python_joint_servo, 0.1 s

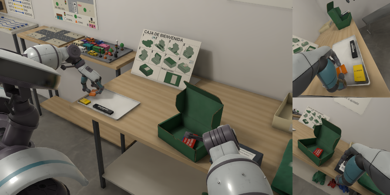R joints 101 67 -68 124 58 -54 46, 711 -209 166, 16 19 -97, 93 30 21, 49, tips 21 23 153, 29 93 155, 5 93 155. L joints 97 78 -72 71 124 -67 -73, 691 648 37, 1 -1 -100, -56 83 -2, 17, tips 25 -33 133, 26 -83 135, 9 -56 78. Torso joints 367. Base. Camera 8 -675 898, 54 66 -52, 77 -63 -1
right.servo_j([1.769, 1.178, -1.189, 2.159, 1.006, -0.939, 0.806])
right.gripper.move(0.049)
right.move_thumb(0.021, 0.023, 0.153)
right.move_index(0.029, 0.093, 0.155)
right.move_middle(0.005, 0.093, 0.155)
left.servo_j([1.693, 1.354, -1.264, 1.248, 2.157, -1.171, -1.274])
left.gripper.move(0.017)
left.move_thumb(0.025, -0.033, 0.133)
left.move_index(0.026, -0.083, 0.135)
left.move_middle(0.009, -0.056, 0.078)
torso.move(0.367)
base.move(0.000, 0.000, 0.000)

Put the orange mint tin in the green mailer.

right.servo_j([1.768, 1.179, -1.189, 2.160, 1.007, -0.938, 0.806])
right.move_thumb(0.021, 0.023, 0.154)
right.move_middle(0.005, 0.093, 0.154)
left.servo_j([1.722, 1.367, -1.241, 1.281, 2.131, -1.202, -1.224])
left.gripper.move(0.001)
left.move_thumb(0.025, -0.039, 0.131)
left.move_index(0.027, -0.077, 0.133)
